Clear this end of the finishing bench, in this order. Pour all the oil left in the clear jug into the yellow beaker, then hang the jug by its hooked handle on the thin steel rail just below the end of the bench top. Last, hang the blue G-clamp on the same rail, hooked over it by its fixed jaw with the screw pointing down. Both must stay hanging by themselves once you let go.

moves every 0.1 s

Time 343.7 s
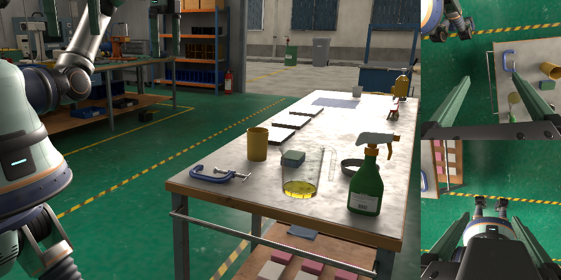C518 R438505418501600500451501413080e376476401 L469522504501600500549500587080e415486545

hold
R500502500 L500502500
R500509500e500509500 L500509500e500509500
R500516500e501518500 L500517500e500518500
R500523500e499521500 L500523500e500522500
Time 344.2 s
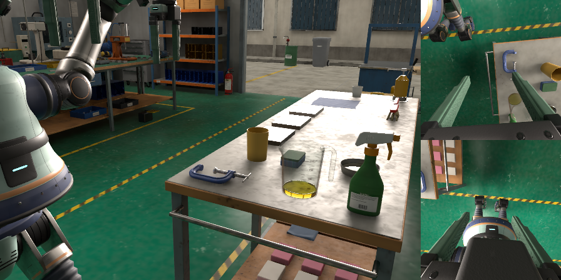C518 R438510418501600500451501413080e376480401 L469527504501600500549500587080e415490545

R500527500e497519498 L500527500e500523502
R500523500e498519499 L500523500e500521501
R500520500e500520500 L500520500e500520500
R500519500e500520500 L500519500e500520500
R500520500e500520500 L500520500e500521500
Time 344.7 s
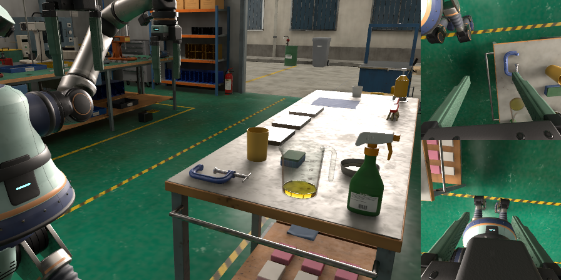C518 R438523418501600500451501413080e375491400 L469540504501600500549500587080e415501546

R500519500e501520500 L500518500e500519499
R500514500e503522502 L500514500e500518497
R500506500e503514502 L500506500e500510497
hold
hold
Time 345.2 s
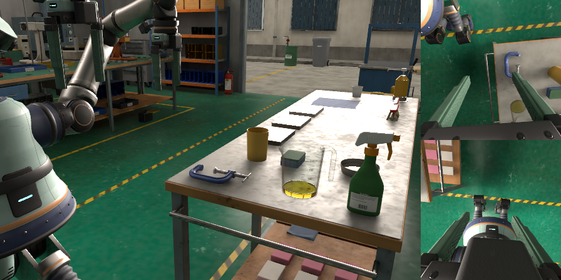C518 R438527418501600501451501413080e376499401 L469544504501600500549500587080e415508545

hold
hold
L502506505499499496500e499510511
L504513512499499491500e494519522
L507521522498498485500
L510527527498498479500e474538538
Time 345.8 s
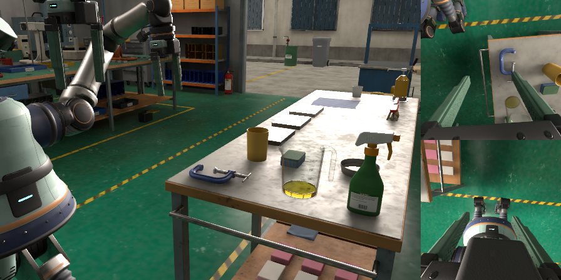C518 R438527418501600501451501413080e376499401 L471550510514599498546495588080e411516554

L513530529498503476500e462539534
L515529529499508475500e453537526
L520526524500516476500e464545523
L526522516501526478500e481551521
L532518507503532481500
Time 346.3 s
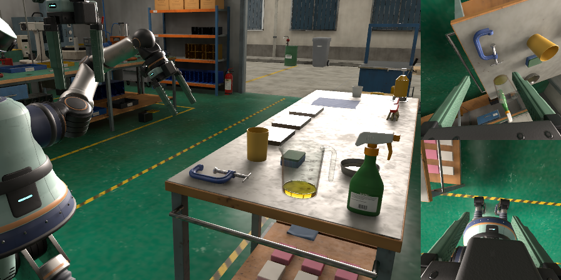C518 R438527418501600501451501413080e376499401 L481565523554583486560474575080e394541569

L535514500506533483500
L538513495509535484500
L540513492512535484500
L542512489515534484500
L545511487518534484500
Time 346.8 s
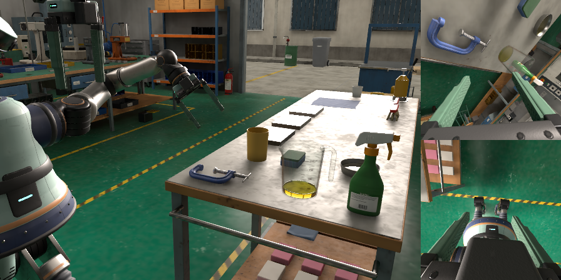C518 R438527418501600500451501413080e376498401 L502572520560571463580443519080e406554572

L549510485522534485500
L550509485526532486500
L549506484530529487500
L547503485533526488500
L546500487535524489500
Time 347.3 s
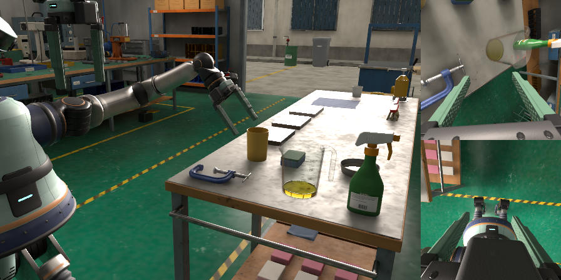C518 R438527418501600500451501413080e376498401 L528576512554577466554437444080e439562562

L544496489536522490500
Re500501500 L541493489536520491500e546501454
L538491489536518493500e538492453
L531491492530514495500e526489462
L520494495521509497500e515492475
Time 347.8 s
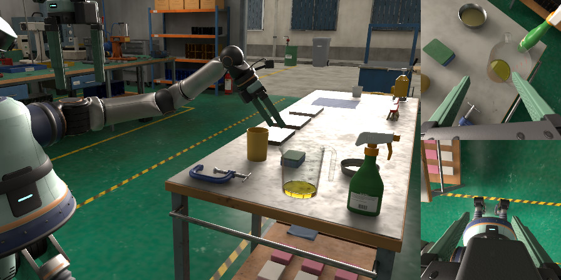C518 R438527418501600500451501413080e376498401 L550573505557582497519483403080e462562538

L511497499512505498500
hold
L501500501501500499500
hold
L500500500
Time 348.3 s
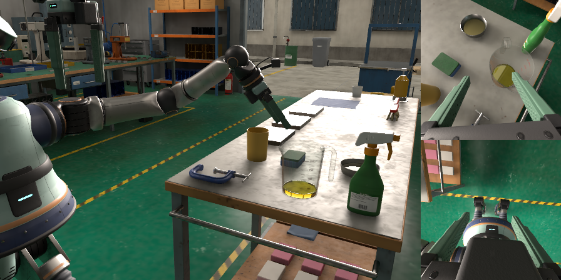C518 R438527418501600500451501413080e376498401 L552572505559581503514494401080e464561534

L501502500500500500465
L504506500
L509514501
L514521502
L517525502500500500468
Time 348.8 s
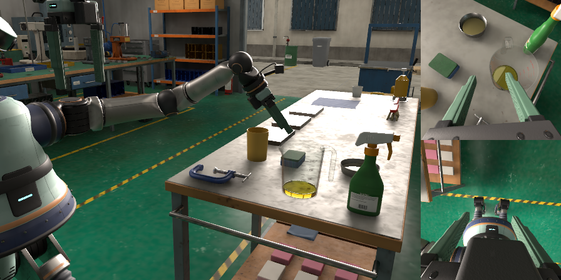C518 R438527418501600501451501413080e376498401 L556578505559581503514494401051e465562533

L517525502
L516521501
L514518501
L511514501
L507509500
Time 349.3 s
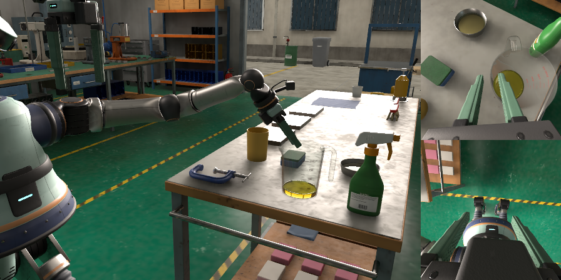C518 R438527418501600500451501413080e376498401 L564589506559581503514494401028e466565530

L503505500
hold
hold
hold
L500500500500500500472
hold
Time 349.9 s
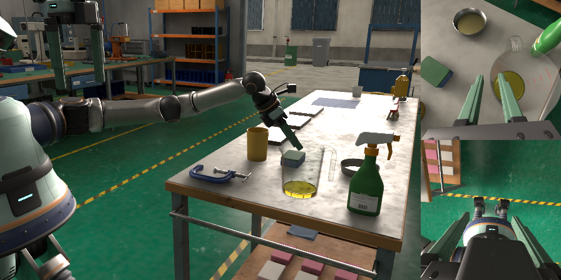C518 R438527418501600501451501413080e376498401 L565591506559581503514494401023e467566529

hold
hold
hold
hold
L500498500
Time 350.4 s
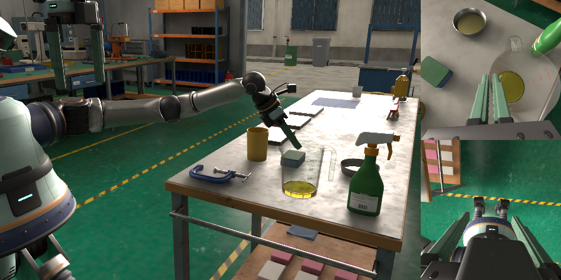C518 R438527418501600501451501413080e376498401 L565591506559581503514494401006e467566529

L500496500
L501490500
L500484500
L500484499
L500488499499500499500
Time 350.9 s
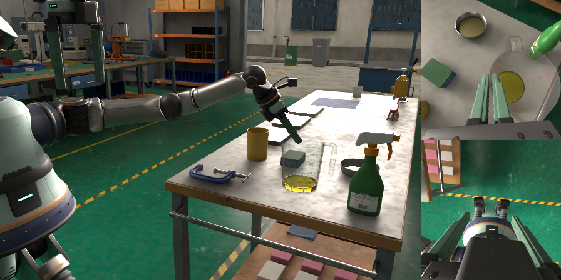C518 R438527418501600500451501413080e376498401 L565585506559581504514495401006e467563527

L500493500
hold
hold
hold
L494499500499499500500
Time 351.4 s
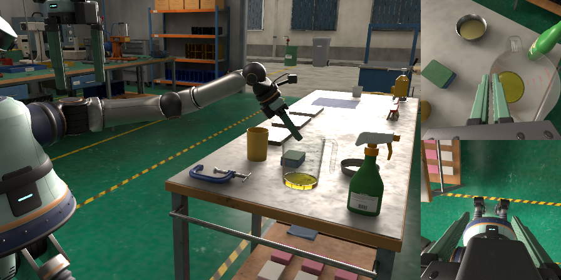C518 R438527418501600500451501413080e376498401 L565584506559581504514494401006e467563527

L487499500499498500500
L477500500499495500500
L468501499499493500500
L462501499500492501500
L459501499500491501500
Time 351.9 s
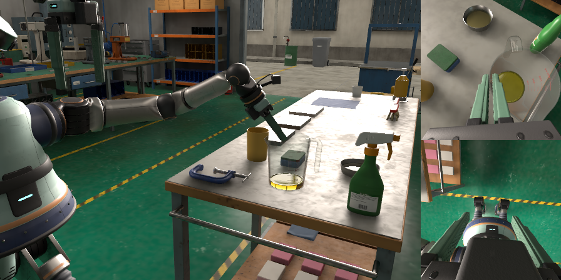C518 R438527418501600501451501413080e376498401 L551584506559580509523494403006e462566537

L459501499499491501500
L461502500499491501500
L468505500499492501500
L477508499500494501500
L487511499
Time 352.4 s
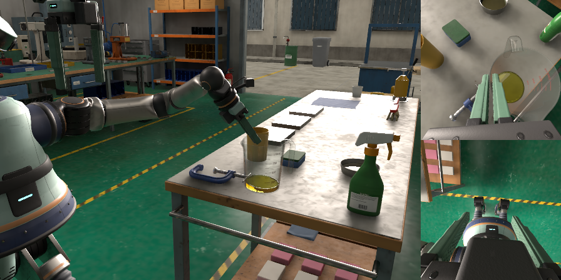C518 R438527418501600501451501413080e376498401 L533586505556581517537494407006e457567545

L495511500499499500500
L499509500
L500505500
L500502499
L500502500500500500530
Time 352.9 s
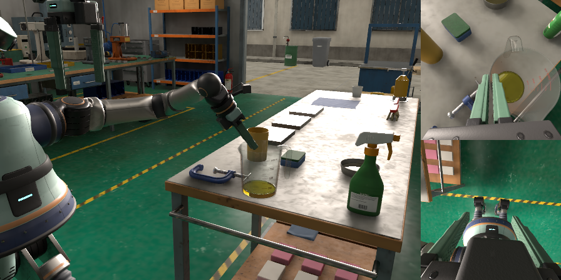C518 R438527418501600500451501413080e376498401 L532590505556581517538493408006e456567547

hold
hold
hold
hold
hold
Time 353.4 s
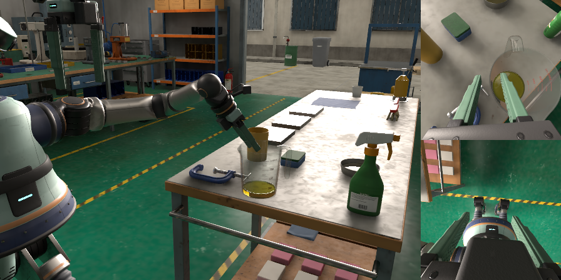C518 R438527418501600500451501413080e376498401 L532591505556581517538493408036e456567547

L499499500
L497496499
L494491498
L488483496
L484476495
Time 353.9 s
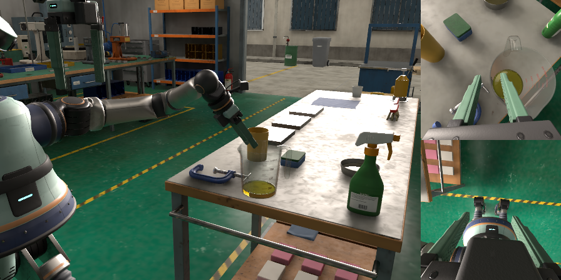C518 R438527418501600500451501413080e376498401 L529586504556581517538493408036e456567547

L489476494501500502500
L498480494500500503529
Re500501500 L515489495499500505500e513493482
L529496496499500507500e516492474
L537501495499501508500
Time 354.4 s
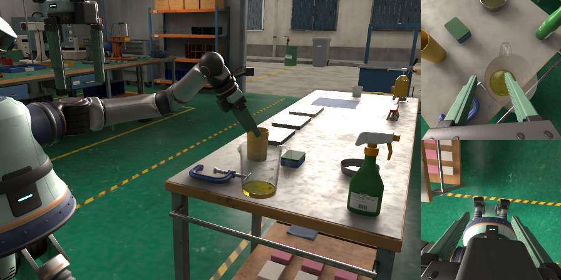C518 R438527418501600500451501413080e376498401 L532578502550585516539495408056e462563538

L541503495499501508500
L541503496499500508500
L537503496499500506500
L528503497500500504500
L517502499500500502500
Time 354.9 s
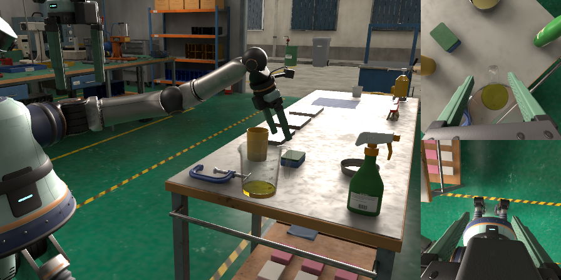C518 R438527418501600500451501413080e376499401 L551580499537592514538499408065e470556517

L508500500500500501500
L504500500
hold
hold
L501506501500501499490
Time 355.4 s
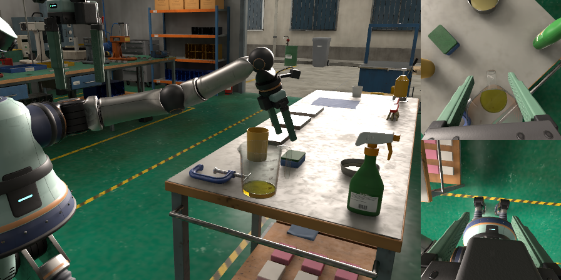C518 R438527418501600500451501413080e376499401 L554580499536592514538500408065e471554513

L504513501501502499500
L507522503
L509527503500502500487
L510526504
L509522503
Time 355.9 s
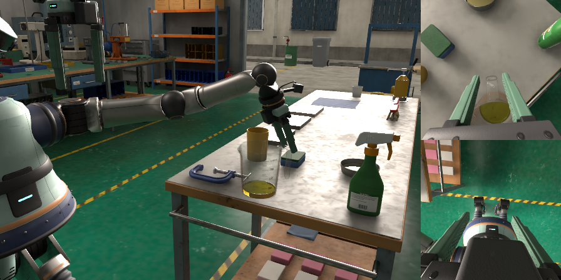C518 R438527418501600500451501413080e376499401 L557591501537592514535500407042e471560514

L507516502
L504510502
L502505501
hold
hold
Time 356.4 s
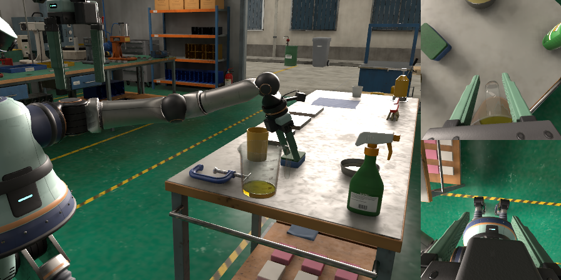C518 R438527418501600500451501413080e376499401 L559597502537592514535500406042e472561513

L500499499500500500460
L500500500500500500460
L500500500500500500461
hold
hold
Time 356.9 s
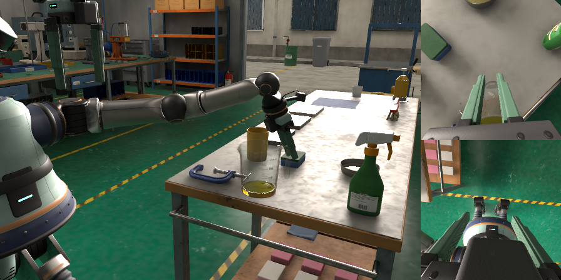C518 R438527418501600501451501413080e376499401 L559597502537592514535500406022e472561513

hold
L500499500
L499497500
L499492500
L498485500500500500500
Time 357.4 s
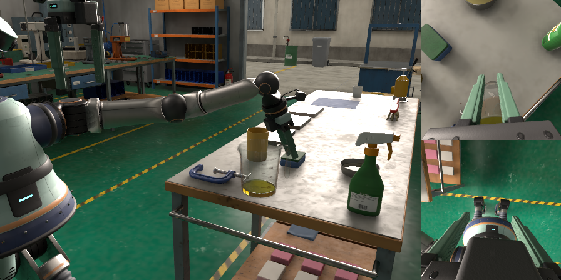C518 R438527418501600500451501413080e376499401 L559595502537592514535500406022e472561513

L497479499
L496476499
L496478500
L497483500
L498489500
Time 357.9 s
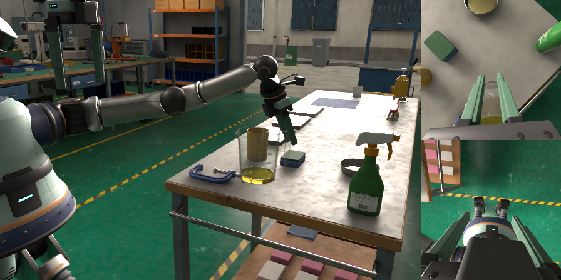C518 R438527418501600500451501413080e376499401 L558585501538592514535500406022e471556512

hold
hold
L500499500500500501500
hold
hold
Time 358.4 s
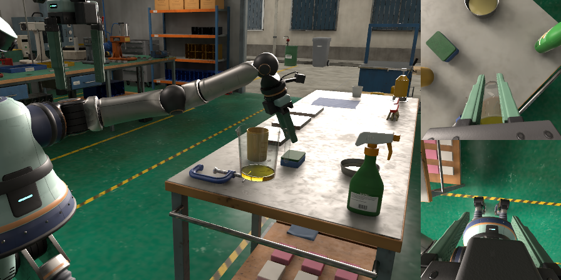C518 R438527418501600500451501413080e376499401 L558583502537592514535500406022e471554511

L498496504499497501500
L498492510500493500500
L498484517501488499500
L498478525501483498500
L496475528502480497500
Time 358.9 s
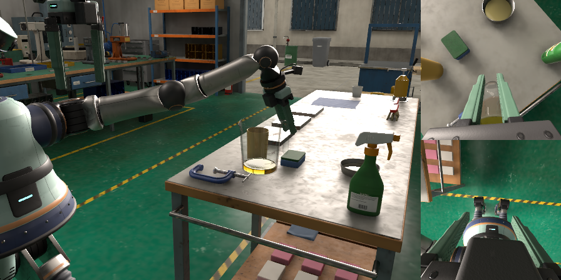C518 R438527418501600500451501413080e376499401 L558577509536591521551500414022e471550509

L495474531503480496500
L495474533505480495500
L494474533507481494500
L494475532509482493500
L493476534510482493500
